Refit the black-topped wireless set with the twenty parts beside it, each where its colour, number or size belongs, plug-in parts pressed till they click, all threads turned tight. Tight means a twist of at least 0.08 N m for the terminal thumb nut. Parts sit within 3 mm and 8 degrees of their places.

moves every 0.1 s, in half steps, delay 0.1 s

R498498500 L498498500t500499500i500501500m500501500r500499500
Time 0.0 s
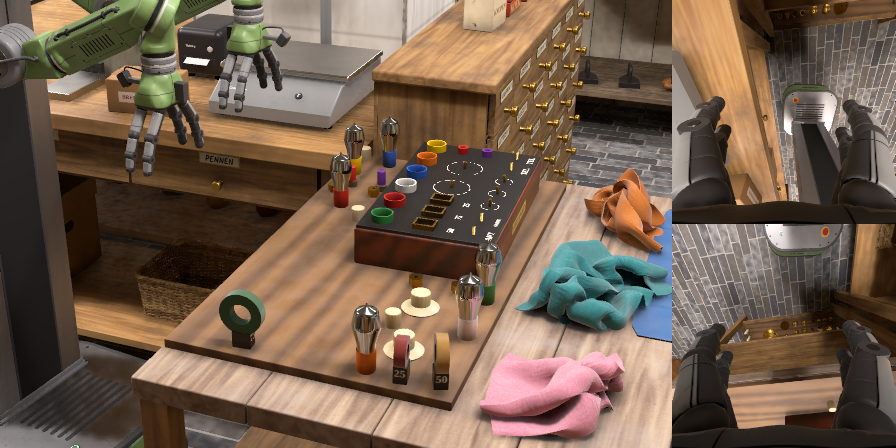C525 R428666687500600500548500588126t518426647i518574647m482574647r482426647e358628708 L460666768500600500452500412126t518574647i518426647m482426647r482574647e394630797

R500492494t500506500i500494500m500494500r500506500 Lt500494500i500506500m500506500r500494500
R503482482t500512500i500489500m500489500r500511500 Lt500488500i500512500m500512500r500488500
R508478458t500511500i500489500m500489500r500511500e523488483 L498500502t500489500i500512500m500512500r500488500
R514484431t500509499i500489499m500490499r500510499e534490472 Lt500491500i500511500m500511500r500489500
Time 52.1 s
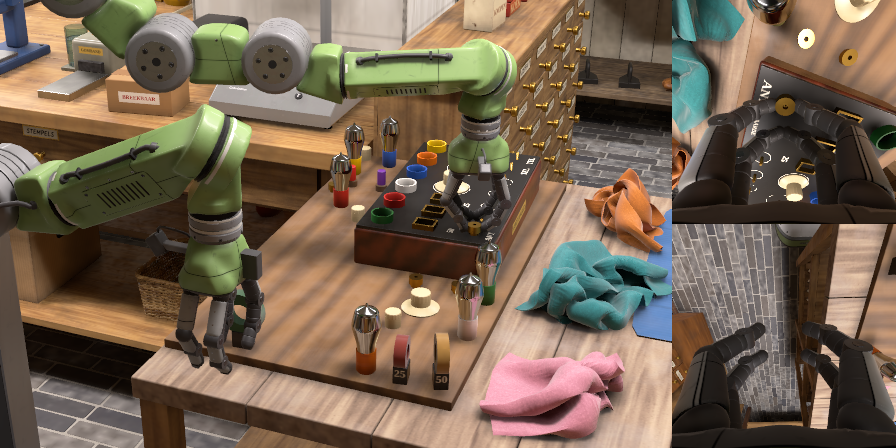C525 R469662521500600500538500592040t518472646i518528646m482528646r482472646e399623547 L558675636501600507401500515016t518517646i518485645m482495645r482505645e480609641

L510496495500602500500
L509498490500612500500
L509498488500614498500
L505496486500614498500
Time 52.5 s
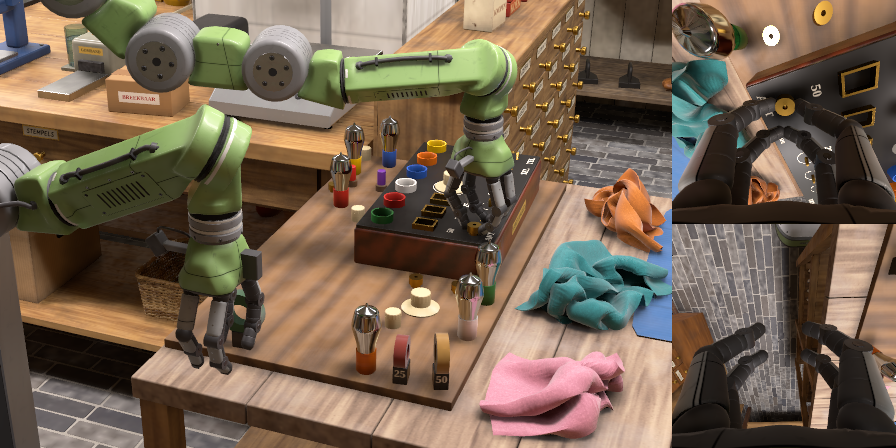C525 R469662521500600500538500592040t518472646i518528646m482528646r482472646e399623547 L560675634506600505439500579016t518517646i518485646m482495645r482505645e480612641

L503496486500614500500
L499498486500614500500
L497498486500614500500
L493498486500614500500
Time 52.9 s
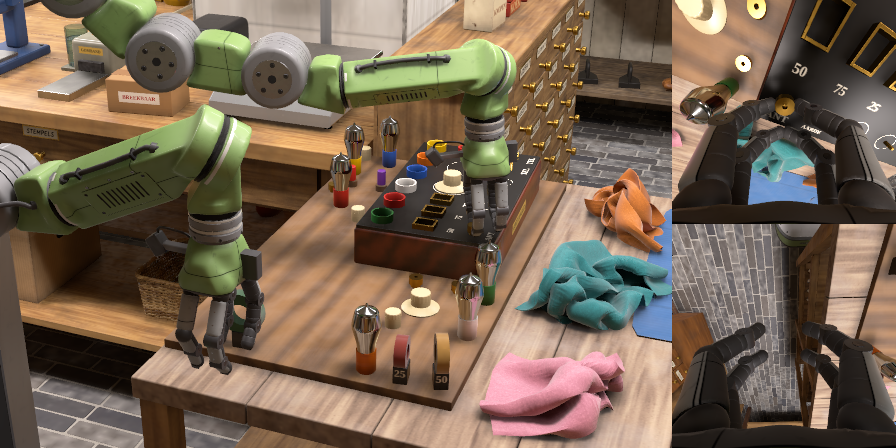C525 R469663521500600500538500592040t518472646i518528646m482528646r482472646e399623547 L561675631507600499515500599016t518516646i518485646m482495645r482505645e480615641

L491496485500614500500
L489496487500614500500
L486498491500614500500
L484498493500614500500
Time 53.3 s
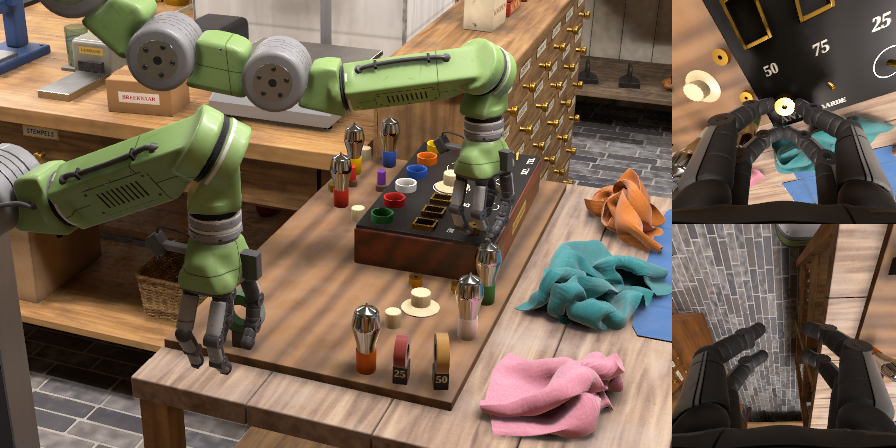C525 R469662521500600500538500592040t518472646i518528646m482528646r482472646e399623547 L559675628504600494582500557016t518516646i518484646m482495645r482505645e480616641

L482496495500614500500
L482496499500614498500
L482498503500610498500
L484496503500596500500
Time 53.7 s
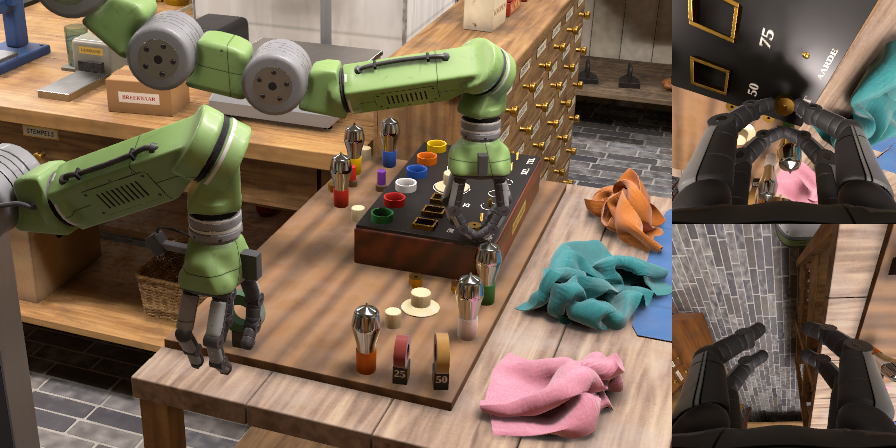C525 R469662521500600500538500592040t518472646i518528646m482528646r482472646e400623547 L556675627499600493598500480016t518516646i518484646m482495645r482505645e480617641

L488496503500576500500
L494498504500544500500
hold
hold
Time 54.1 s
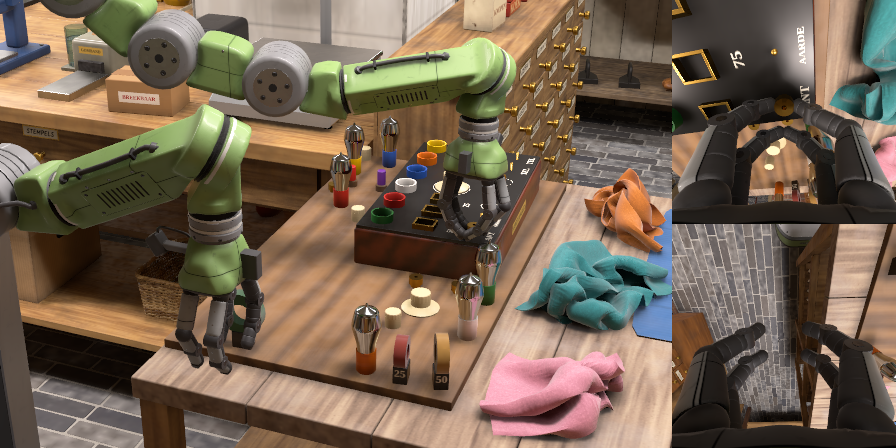C525 R469662521500600500538500592040t518472646i518528646m482528646r482472646e400623547 L554675628496600494585500448016t518516646i518484646m482495645r482505645e480618641

L498496500
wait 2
Lt500491497i500516494m500514494r500486494
Lt500497499i500506498m500505498r500495498
Lt500501500i500499500m500499500r500501500
Lt500501500i500499500
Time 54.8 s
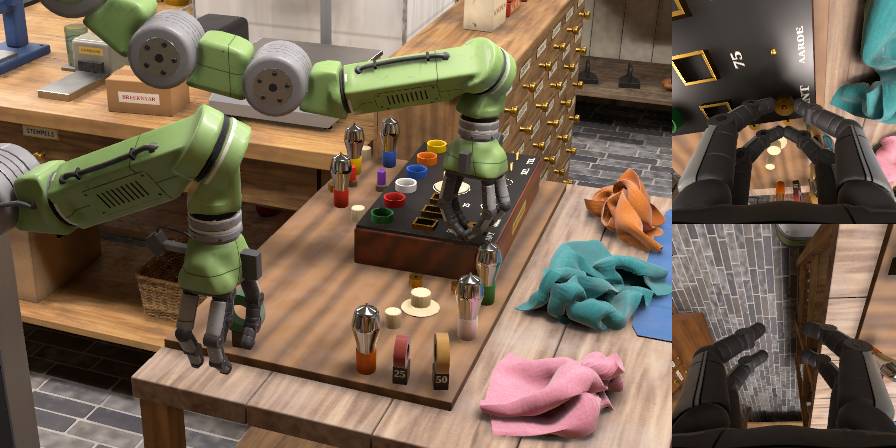C525 R469662521500600500538500592040t518472646i518528646m482528646r482472646e400623547 L554675628496600494585500448018t518517646i518483646m482494646r482506646e480617641

Lt500502500i500499500m500498500r500502500
Lt500502500i500499500
Lt500506500i500495500m500493500r500507500
Lt500506500i500492499m500486500r500514500
Li500494500m500486501r500514501
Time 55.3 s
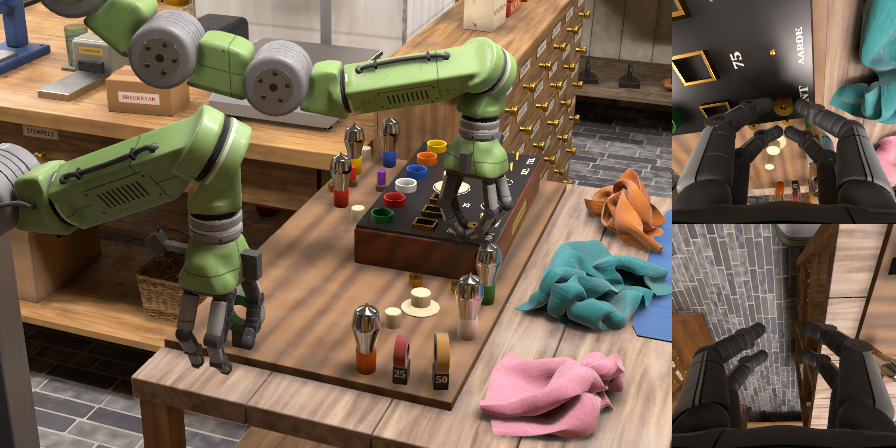C525 R469662521500600500538500592040t518472646i518528646m482528646r482472646e400623547 L555675628496600494585500448024t518520646i518480647m482491646r482509646e480617641

Lt500501500i500498500
L496498500500496500500i500501501
L500496498500474500500i500502500
L504494496500446500500m500499500r500501500
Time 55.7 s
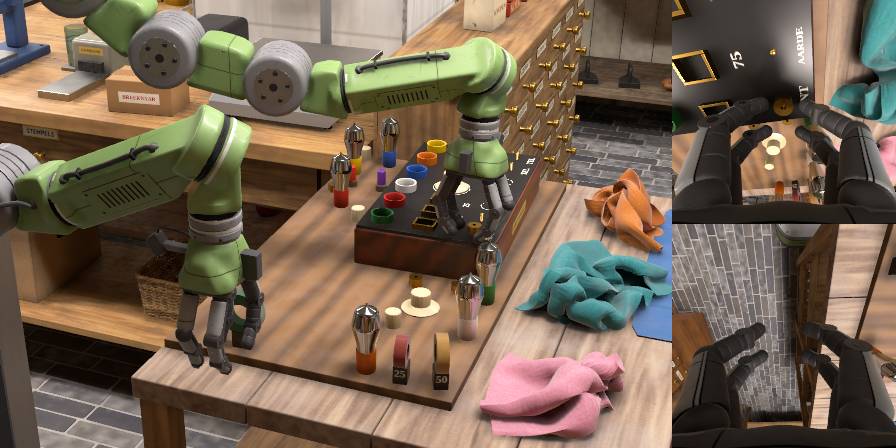C525 R469662521500600500538500592040t518472646i518528646m482528646r482472646e400623547 L555675628496600494587500450032t518524646i518476647m482478646r482522646e480617641

L508494496500416500500
L510496499500398500500
L512496501500388500500
L512498505500386500500
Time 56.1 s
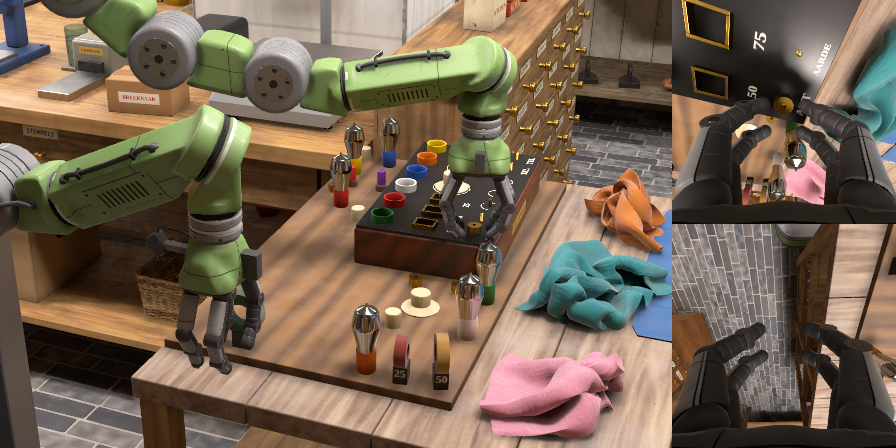C525 R469662521500600500538500592040t518472646i518528646m482528646r482472646e400623547 L557674627500600493600500509031t518524646i518476646m482477647r482523647e480615641

L512498507500386498500
L510498509500386498500
L507498510500388500500
L505498514500388500500
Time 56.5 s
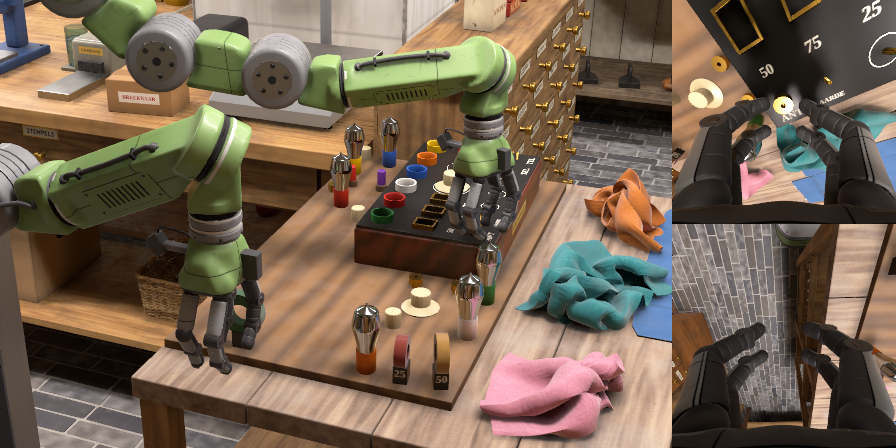C525 R469662521500600500538500592040t518472646i518528646m482528646r482472646e400623547 L560674629506600496561500579031t518524646i518476646m482477647r482523647e480614641

L501496516500386500500
L497498516500386500500
L495496516500386500500
L493498516500388500500
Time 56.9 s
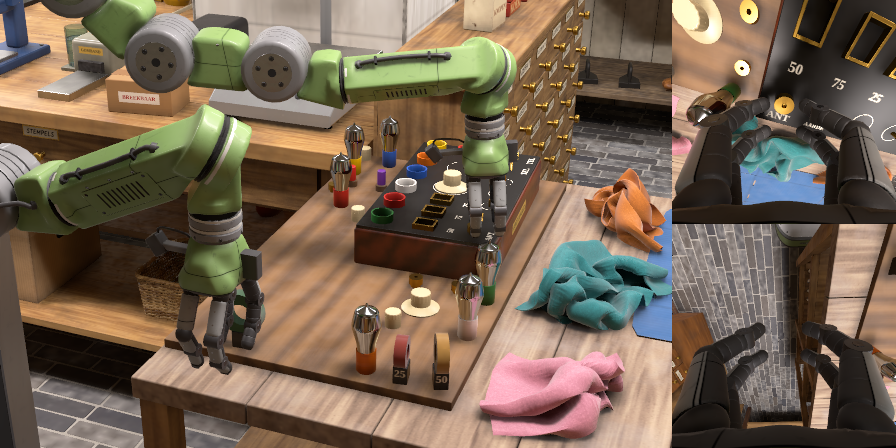C525 R469662521500600500538500592040t518472646i518528646m482528646r482472646e400623547 L561674633507600501485500599031t518524646i518476646m482477647r482523647e480610641

L489498513500386500500
L485498513500386500500
L483498509500386498500
L482500507500390500500
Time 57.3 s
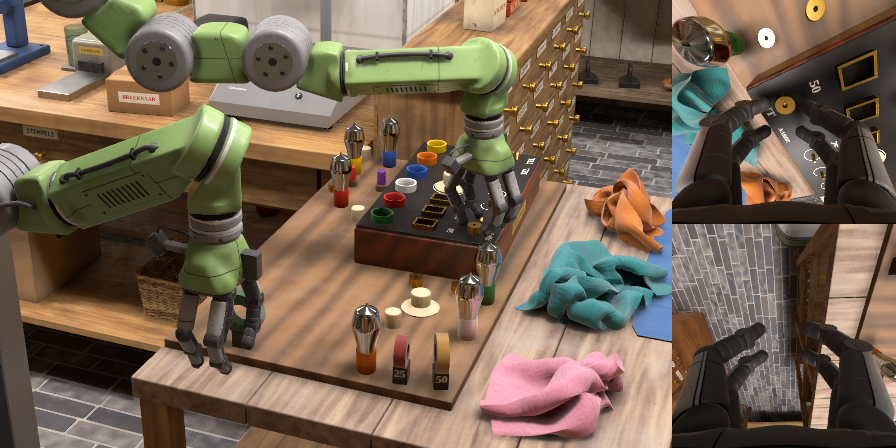C525 R469662521500600500538500592040t518472646i518528646m482528646r482472646e400623547 L560674635504600505424500566031t518524646i518476646m482477647r482523646e480607641

L484500503500406500500
L486500503500426500500t500498500i500502500m500503500r500498500
L490500501500456500500t500496500i500505500m500505500r500496500
Lr500496500e498540502
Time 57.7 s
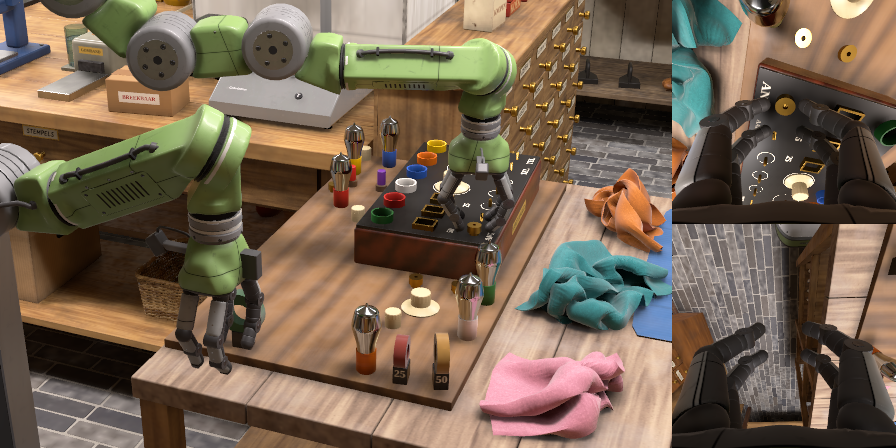C525 R469662521500600500538500592040t518472646i518528646m482528646r482472646e400623547 L557675636500600507400500499029t518523646i518477646m482478647r482522646e480602641

Lt500496500i500504500m500505500r500496500
Lt500496500i500505500m500505500r500496500
Lm500505500r500496500
Lt500501500i500505500m500505500r500496500
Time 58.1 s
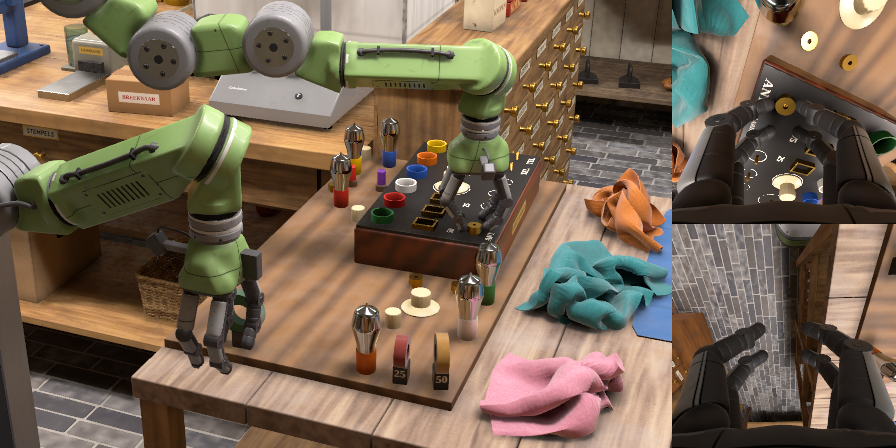C525 R469662521500600500538500592040t518472646i518528646m482528646r482472646e400623547 L557675636500600507400500496019t518518646i518483646m482484647r482517646e480602641

Li500502500m500505500r500495500
Li500499500m500505500
Li500499500m500505500r500495500
Lm500505500r500495500
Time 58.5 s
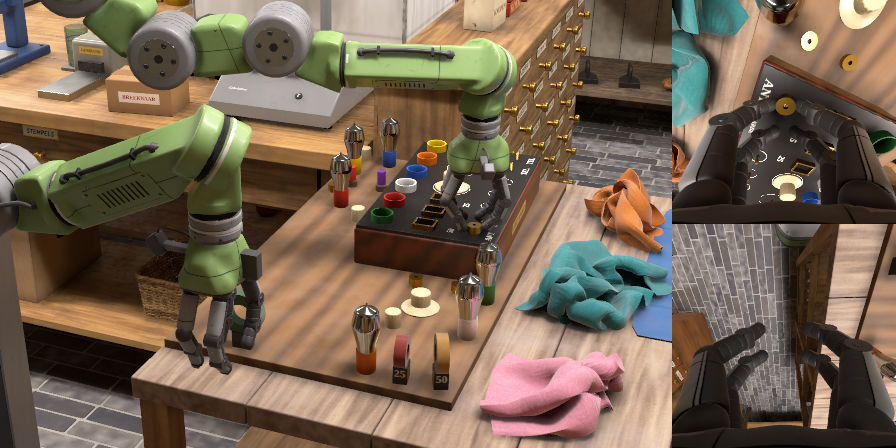C525 R469662521500600500538500592040t518472646i518528646m482528646r482472646e400623547 L557675636500600507400500496019t518520646i518484647m482489647r482513646e480602641

Lm500505500r500495500
Lm500504500r500495500
Lm500503500r500495500e496546500
Lt500493498i500511496m500510495r500490495e496546500
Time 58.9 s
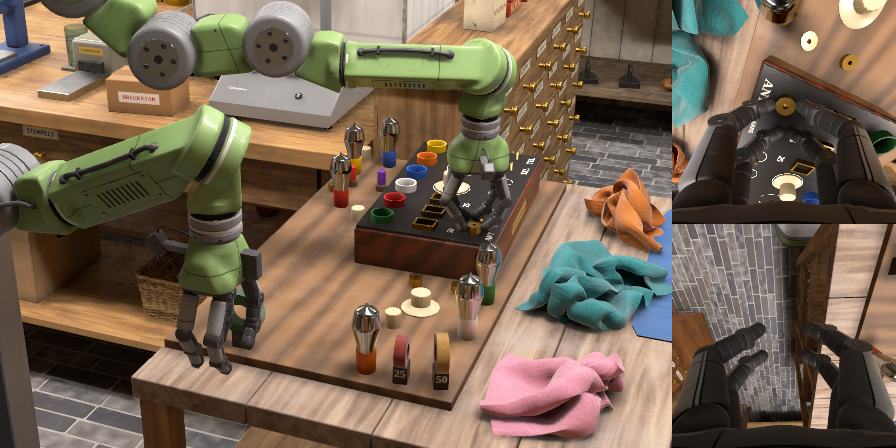C525 R469662521500600500538500592040t518472646i518528646m482528646r482472646e399623547 L557675636500600507400500497020t518520646i518483647m482494647r482508647e480602641

Lt500486495i500522491m500520489r500481489
Lt500481492i500529486m500528483r500474484
Li500527486
L496498500500504498500
L500498500500526498500i500526487
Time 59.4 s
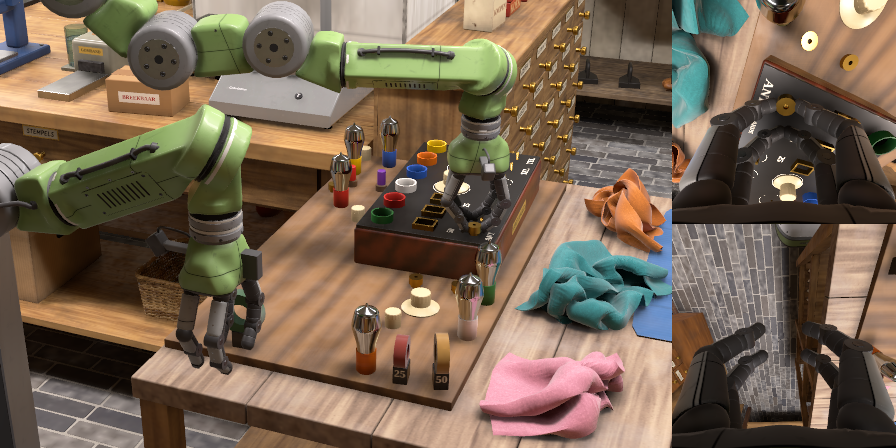C525 R469662521500600500538500592040t518472646i518528646m482528646r482472646e399623547 L557675636500600507400500497014t518517646i518487646m482496646r482506646e480602641

L504498498500554500500
L508498496500584500500
L510498495500602500500
L508498492500612500500
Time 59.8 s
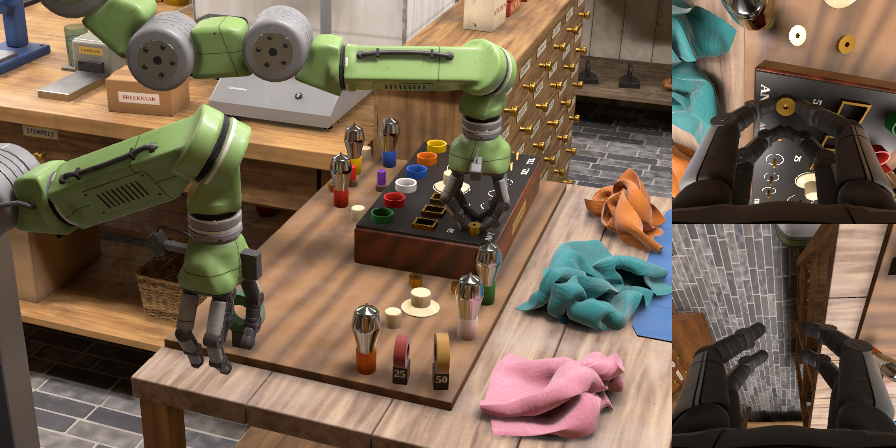C525 R469662521500600500538500592040t518472646i518528646m482528646r482472646e399623547 L559675636503600506408500540014t518517646i518487646m482496646r482506646e480606641

L507496488500614500500
L505498488500614500500
L503498486500614500500
L499496486500614498500
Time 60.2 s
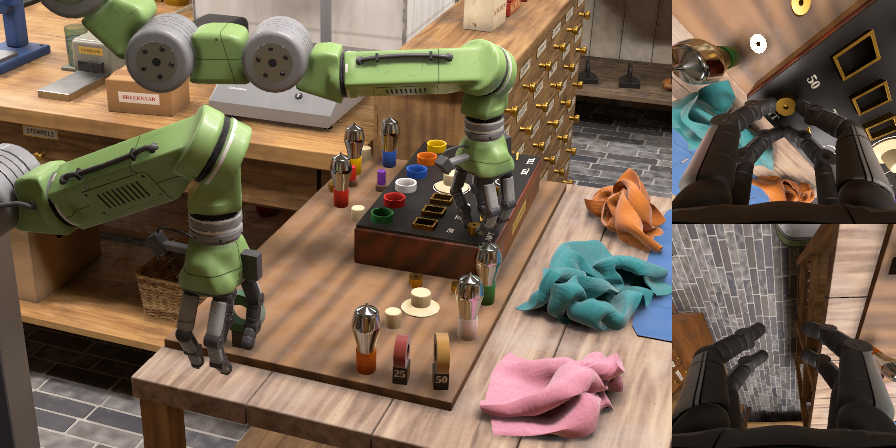C525 R469663521500600500538500592040t518472646i518528646m482528646r482472646e399623547 L561675633506600503456500590014t518517646i518486646m482496646r482506646e480608641

L497496486500614498500
L495498486500614500500
L491498487502614500500
L489496489500614500500
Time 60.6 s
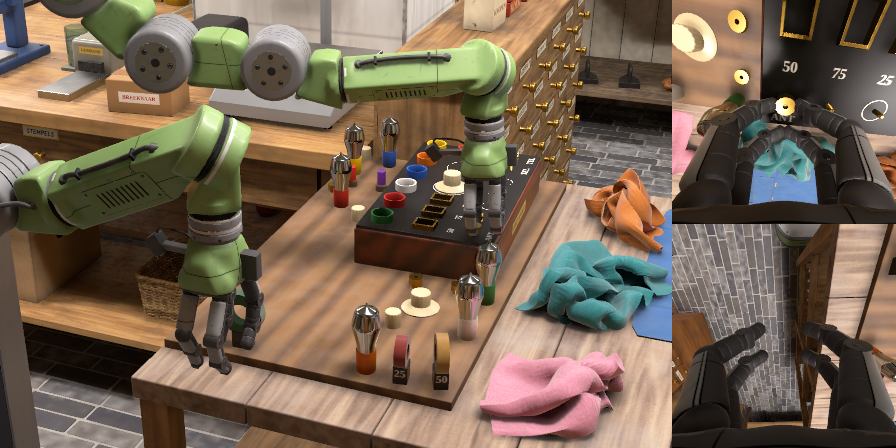C525 R469662521500600500538500592040t518472646i518528646m482528646r482472646e399623547 L561675630506600497544500590014t518516645i518486646m482496646r482506646e480612641

L486496491500614500500
L486498493500614500500
L484498497500614498500
L482496501500616498500
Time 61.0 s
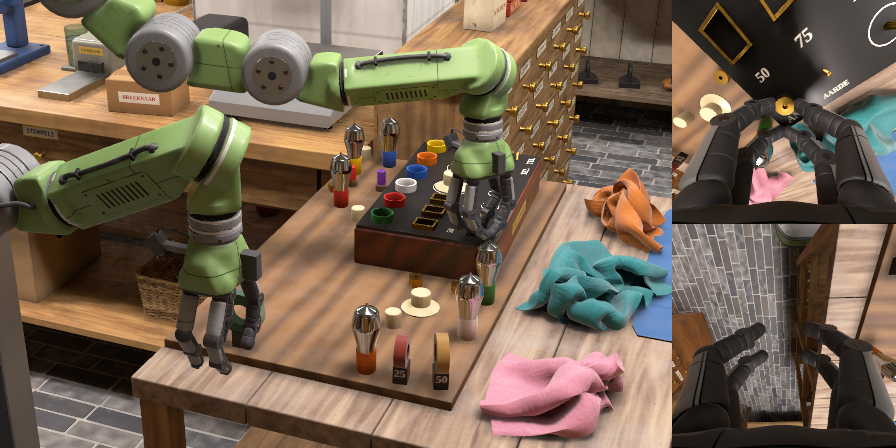C525 R469662521500600500538500592040t518472646i518528646m482528646r482472646e400623547 L558675627502600493595500531015t519516645i518485647m482496646r482506646e480614640

L481498509502612500500
L485498513502596500500
L491498518502576500500t500488495i500528486
L497498518500544500500
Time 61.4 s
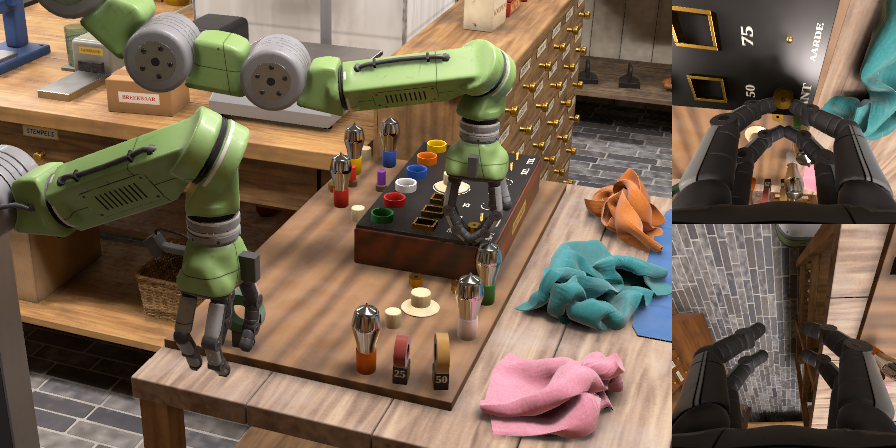C525 R468663520500600500538500592040t518472646i518528646m482528646r482472646e399623547 L555675625498600493594500465010t518512644i518486646m482496646r482506646e480615640

L501498514500518500500
hold
hold
Lt500491496i500522490m500520489r500481490
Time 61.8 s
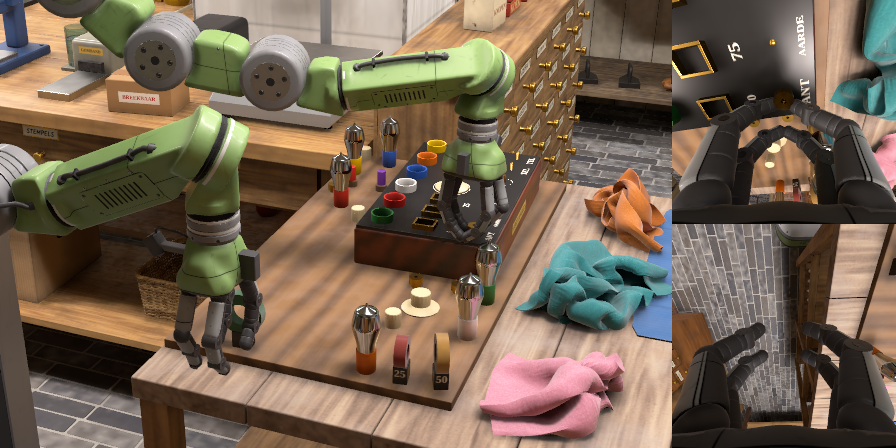C525 R468662521500600500538500592040t518472646i518528646m482528646r482472646e400623547 L554675626496600494585500447011t518513645i518486646m482496646r482506646e480615640

Lt500497499i500508497m500507497r500493497
Lt500501500i500499500m500499500r500501500
Lt500501500i500499500m500499500r500501500
Lt500502500i500499500m500499500r500501500
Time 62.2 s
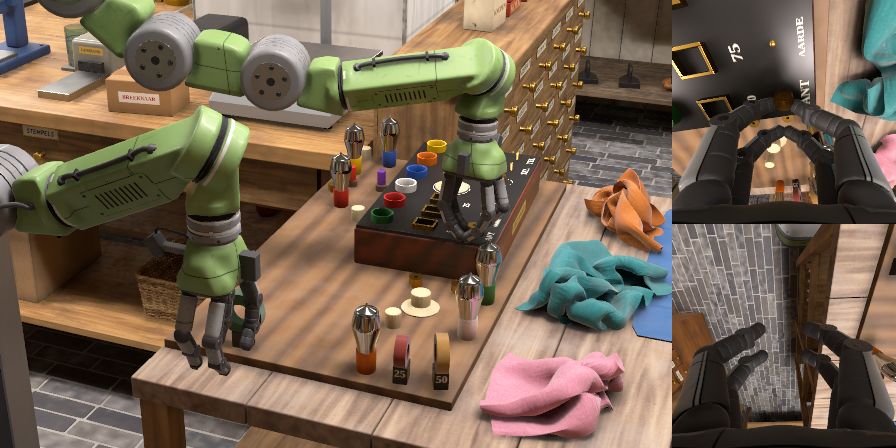C525 R469663521500600500538500592040t518472646i518528646m482528646r482472646e400623547 L554675627496600494585500447014t518514645i518484647m482495647r482507646e480615640

Lt500502499i500500499m500498499r500502499
L498496504t500505500i500497499m500493500r500507500
Lt501511501i500493499m500485500r500514500
Lm500485501r500513501
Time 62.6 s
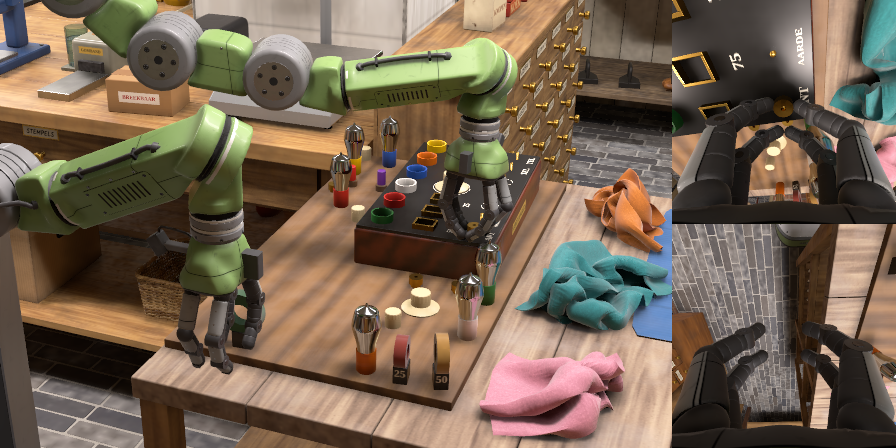C525 R469662522500600500538500593040t518472646i518528646m482528646r482472646e400623547 L555675628496600494585500448023t518519645i518480647m482490646r482512646e480615641

Lt501505501i500497500m500489500
L496496500t500499500
L496484500t500496500i500501500r500502500
L492470498500498500500t500499500i500502500m500501500r500500499
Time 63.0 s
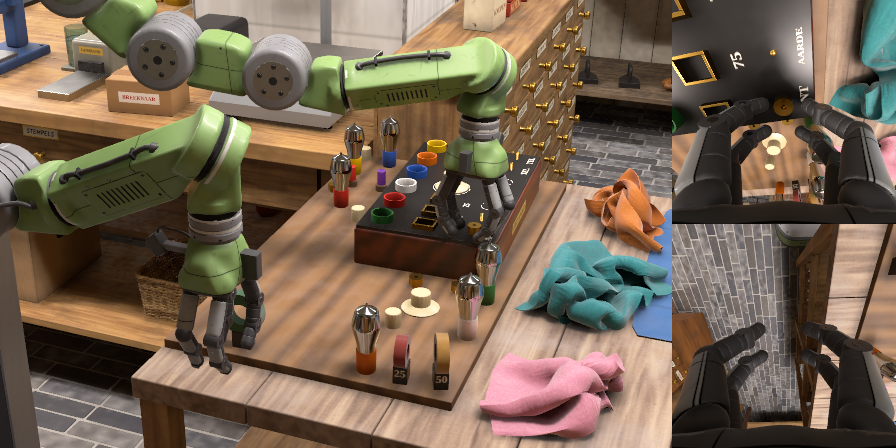C525 R469662521500600500538500592040t518472646i518528646m482528646r482472646e400623547 L555674628496600494585500448034t519526646i518476646m482477647r482522647e480615641

L479468491500490500500t500496499i500508498m500508498r500493498
L463476484500480500500t500500501i500500501m500499500r500501500
L444490473500468500500i500498501r500503501
L428506464500460500500t500501501i500496501
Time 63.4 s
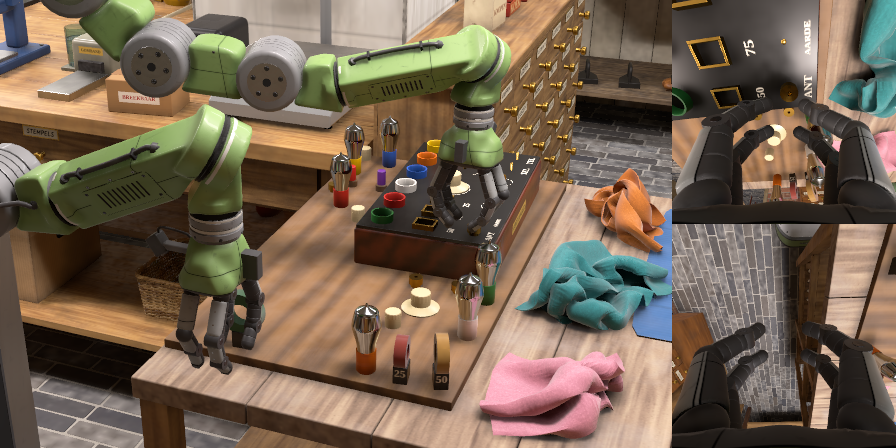C525 R469662521500600500538500592040t518472646i518528646m482528646r482472646e400623547 L550669626497600494590499456028t519523646i518479646m482480646r482520646e474618640

L424524461500458500500
L432538468500462502500
L449552475500472502500
L469560484500482502500
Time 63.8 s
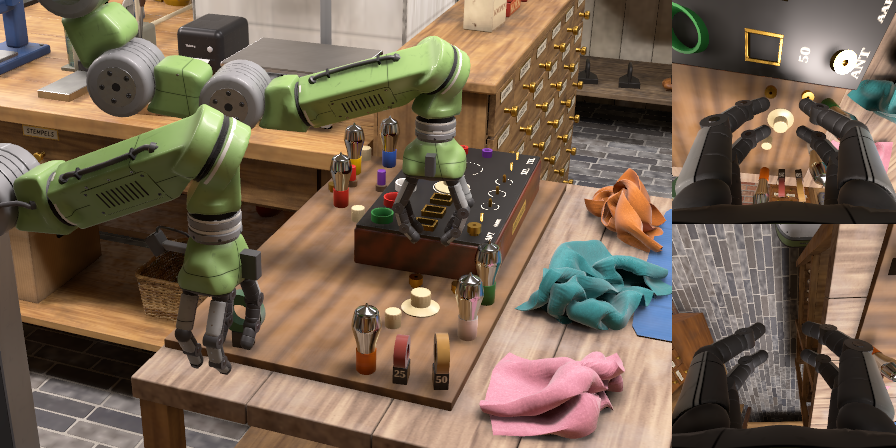C525 R469662521500600500538500592040t518472646i518528646m482528646r482472646e400623547 L537673619500600493598499480032t519524647i518476647m482476646r482524647e463625638

L484554493
L494540500
L496520500
hold
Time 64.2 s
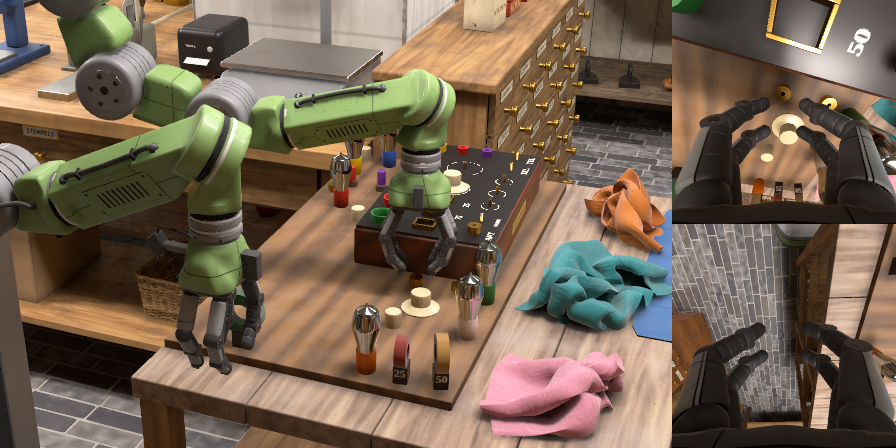C525 R469663521500600500538500592040t518472646i518528646m482528646r482472646e400623547 L533684617499600493599500488032t519524647i518476647m482476646r482524647e459631638

L496498500
hold
hold
hold
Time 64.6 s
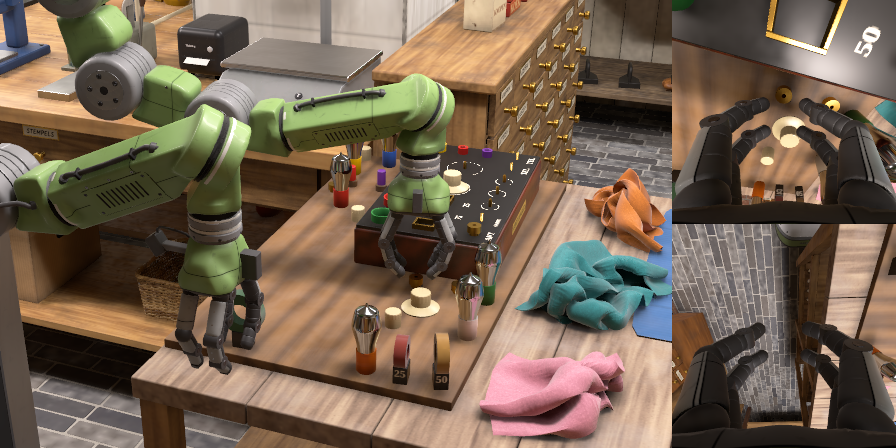C525 R469662521500600500538500592040t518472646i518528646m482528646r482472646e400623547 L533685617499600493599500488032t519524647i518476647m482476646r482524647e459632638

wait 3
L498504502
L496510502
L496518502500498500500
L498522500
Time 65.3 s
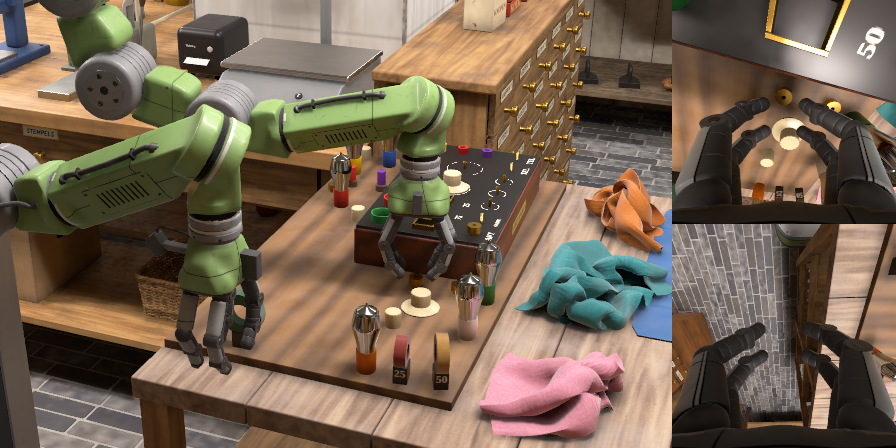C525 R469662521500600500538500592040t518472646i518528646m482528646r482472646e400623547 L533687617499600493599500488032t519524647i518476647m482476646r482524647e458633638

L498522500
L498518500
L498512500
L498508502t500497500i500503500m500502500r500497500
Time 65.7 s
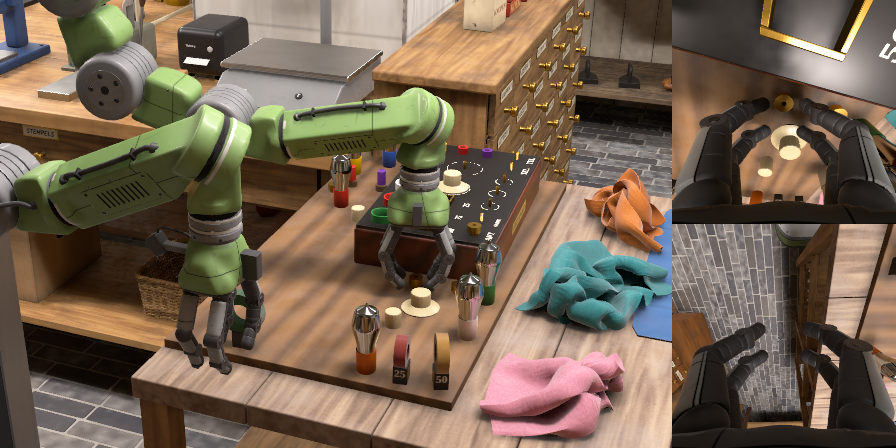C525 R469662521500600500538500592040t518472646i518528646m482528646r482472646e400623547 L533691617499600493599500489032t519524647i518476647m482476646r482524647e458634638

Lt500494500i500505500m500505500r500495500
Li500505500r500495500
Lt500494500i500505500m500505500r500495500
Lt500494500i500505500m500505500r500495500
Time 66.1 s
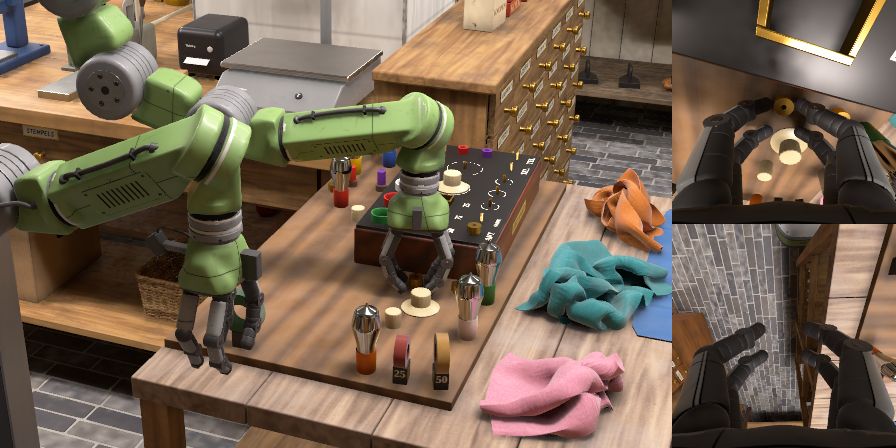C525 R469662521500600500538500592040t518472646i518528646m482528646r482472646e400623547 L533692617499600493599500489022t519518647i518480647m482480646r482519647e458634638

Lt500494500i500505500m500505500r500495500
Lt500500499i500501500m500505500r500495500
Lm500505500r500495500
Lm500505500r500495500
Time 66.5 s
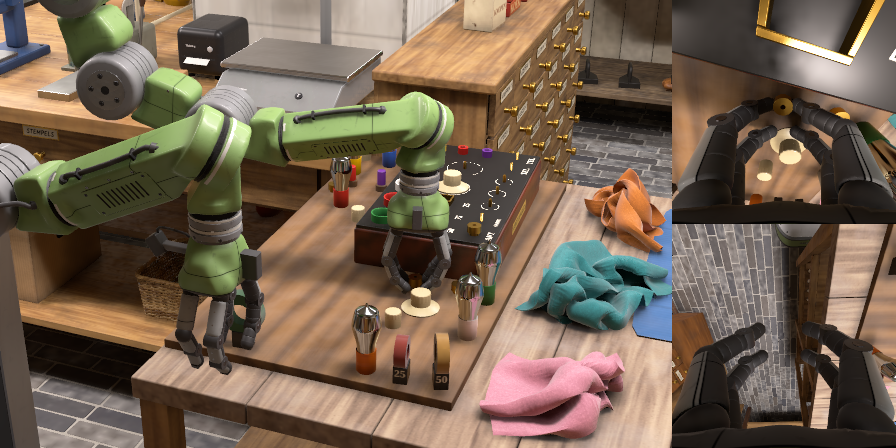C525 R469662521500600500538500592040t518472646i518528646m482528646r482472646e400623547 L533692617499600493599500489018t519516647i518482648m482486647r482514647e458634638

Lm500505500r500495500
Lm500505500r500495500
Lt500501500m500505500r500494500
Lm500505500
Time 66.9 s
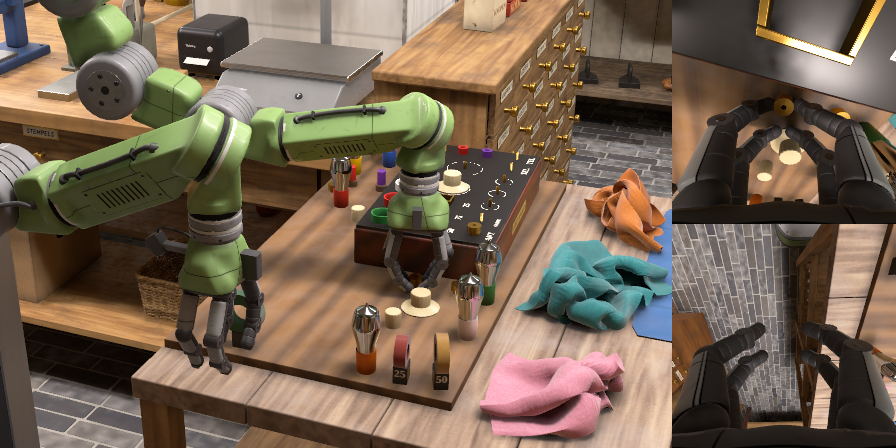C525 R469662521500600500538500592040t518472646i518528646m482528646r482472646e400623547 L533692617499600493599500489019t519517646i518482647m482491647r482508647e458634638

Lt500497499i500507498m500504498r500495498
Lt500491498i500513496m500510495r500490495
Lt500488496i500517493m500514492r500485492
L498496500
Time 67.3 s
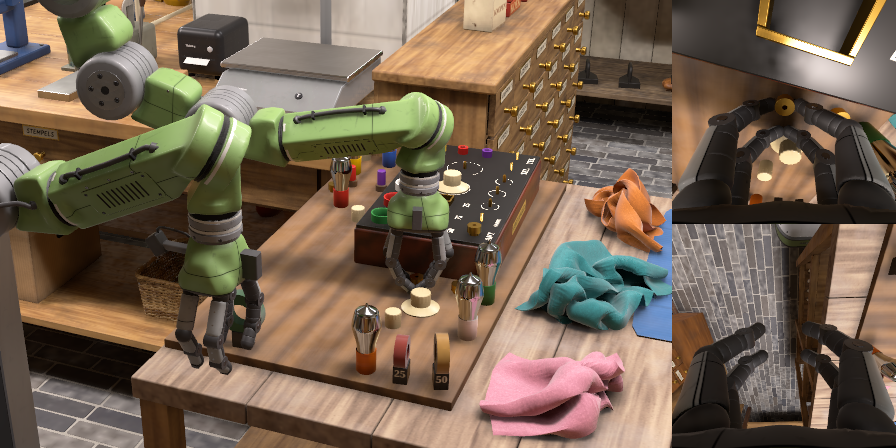C525 R469662521500600500538500592040t518472646i518528646m482528646r482472646e400623547 L533692617499600493599500489016t519516647i518484647m482494646r482505646e458634638

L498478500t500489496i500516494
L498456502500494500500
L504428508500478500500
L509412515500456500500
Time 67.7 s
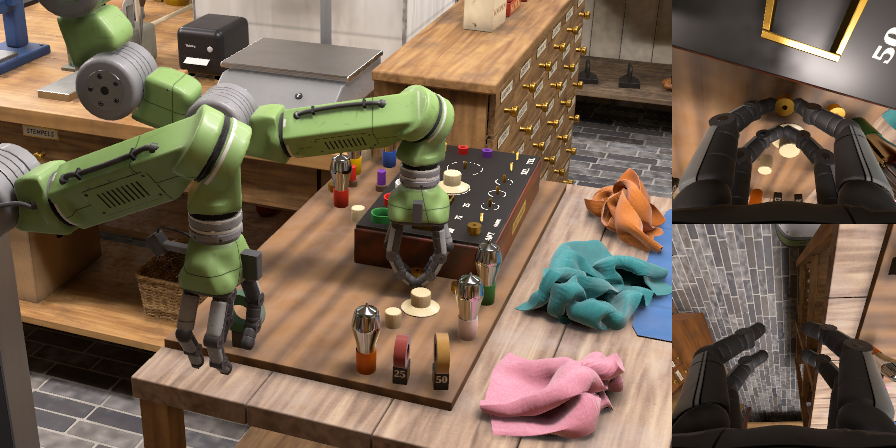C525 R469662521500600500538500592040t518472646i518528646m482528646r482472646e400623547 L533686618499600493600500492015t519516647i518485647m482494646r482505646e458631638

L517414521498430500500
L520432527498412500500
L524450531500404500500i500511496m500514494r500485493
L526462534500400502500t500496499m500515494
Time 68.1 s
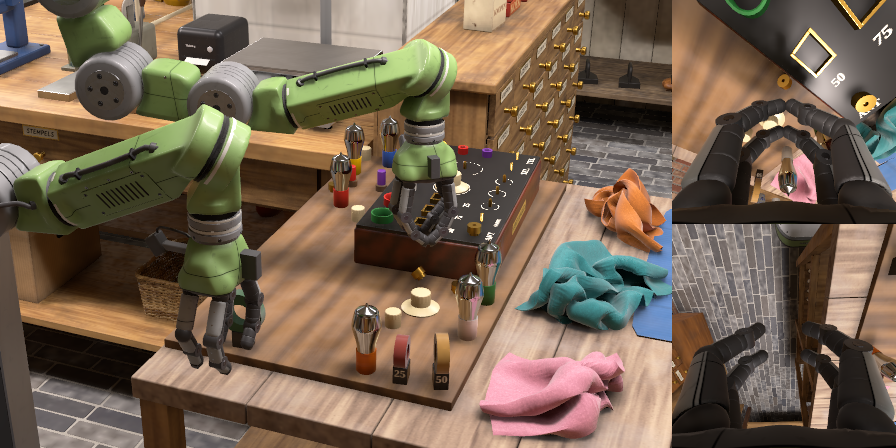C525 R469662521500600500538500592040t518472646i518528646m482528646r482472646e400623547 L537671622504600493590500543000t519508644i518495643m482494646r482505646e461622640

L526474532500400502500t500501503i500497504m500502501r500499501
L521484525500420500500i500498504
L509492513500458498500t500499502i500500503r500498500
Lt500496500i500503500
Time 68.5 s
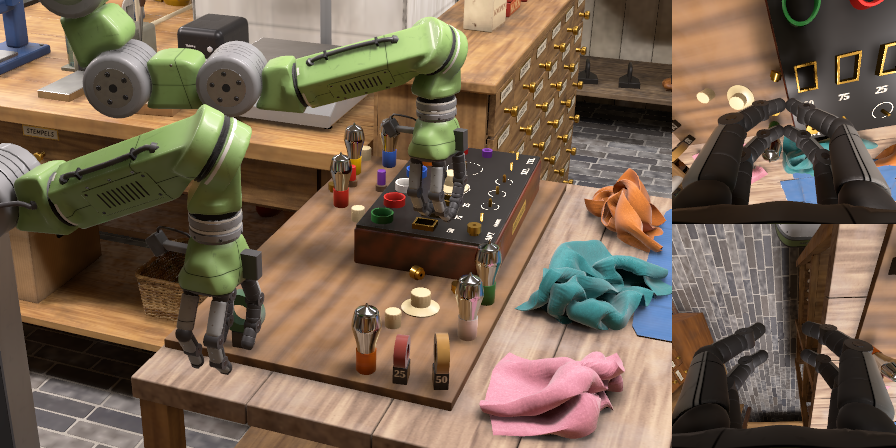C525 R469662521500600500538500592040t518472646i518528646m482528646r482472646e400623547 L542666628506600496552500585000t519509646i518493646m482493647r482507648e463617641

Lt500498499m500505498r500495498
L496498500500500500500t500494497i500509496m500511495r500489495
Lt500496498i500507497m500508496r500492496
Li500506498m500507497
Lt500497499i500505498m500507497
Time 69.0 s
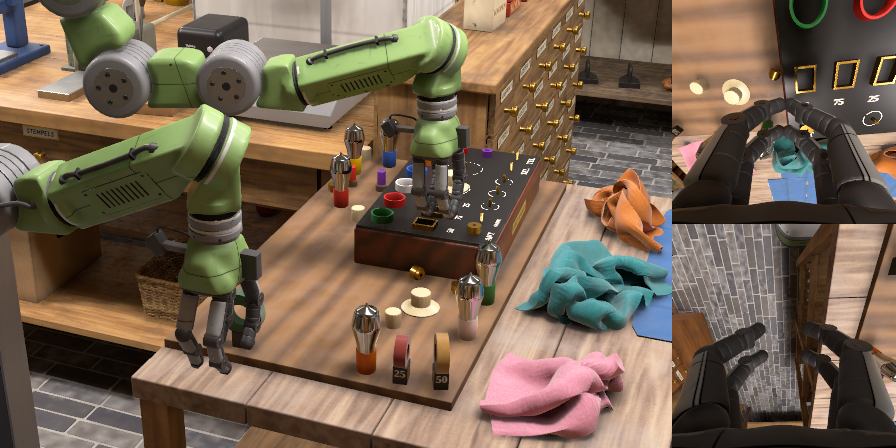C525 R469662521500600500538500592040t518472646i518528646m482528646r482472646e400623547 L543666629506600496547500588000t519507646i518495647m482494647r482506647e463617641

L498498500r500493497
Lm500506497
L494496498500512500500t500499499i500502498m500503498r500496498
L490492493502532502500t500506500i500493500m500494499r500506499
L483496489506556504500t500513500i500485500m500485499r500515499
L479506485508578506500t500514500i500483500m500483500r500517500
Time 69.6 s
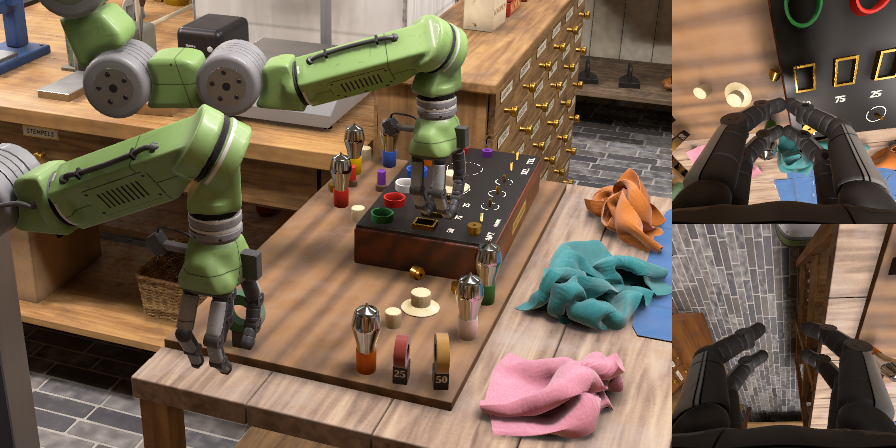C525 R469662521500600500538500592040t518472646i518528646m482528646r482472646e400623547 L542665628505600496556500583000t519509646i518494646m482493647r482507647e463617641

L473520482510592509500
L473524480512596507500m500494500r500506500
L471528480512596505500
L473528480512596501500
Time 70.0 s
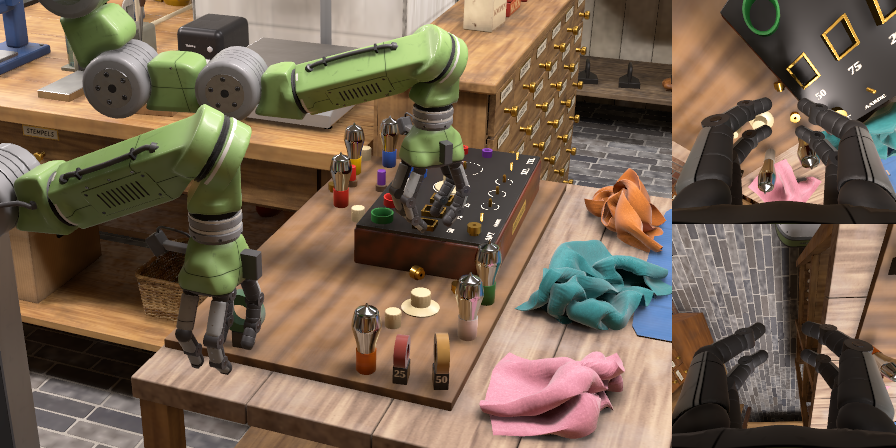C525 R469662521500600500538500592040t518472646i518528646m482528646r482472646e400623547 L537669625500600501593500536029t519522646i518478646m482477647r482523647e463620638

L473536482512594499500
L473542482512590499500
L477544487508570498500
L486538493504540498500
